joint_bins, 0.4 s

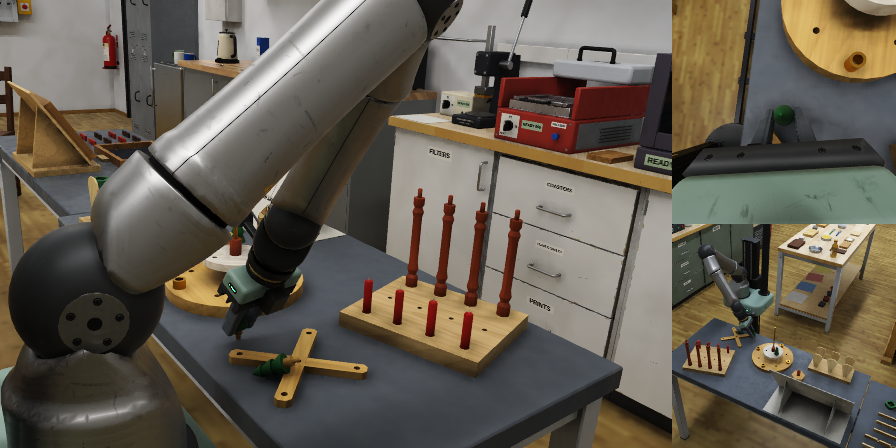R joints 13 45 49 133 -30 7 -48, 335 289 41, -9 49 -87, 98 19 0, 28. Torso joints 502. Base. Camera -90 -484 494, 58 75 -31, 80 -60 5

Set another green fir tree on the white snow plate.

114 122 140 94 145 155 145 0 128 128 128 128
